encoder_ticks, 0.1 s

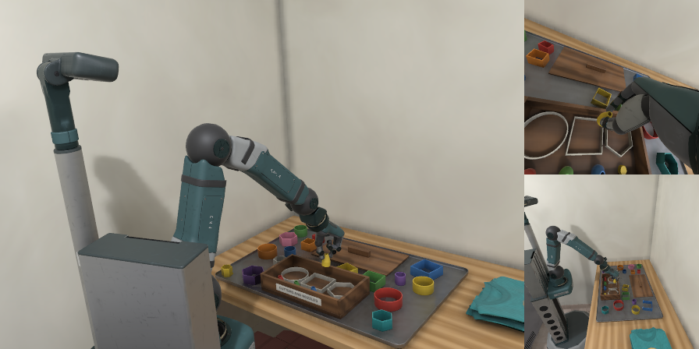R joints 25 8 126 14 23, 502 -172 112, 7 22 -97, 73 -67 -10, 4, tips 15 34 124, 16 62 125, 6 45 67. Torso joints 542. Camera -779 -575 780, 87 40 -29, 39 -92 -8
2327,2134,3476,2202,2305,4,15,34,124,16,62,125,6,45,67,542

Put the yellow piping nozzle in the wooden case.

2393,2087,3539,2211,2313,0,16,38,123,16,58,124,6,45,67,542
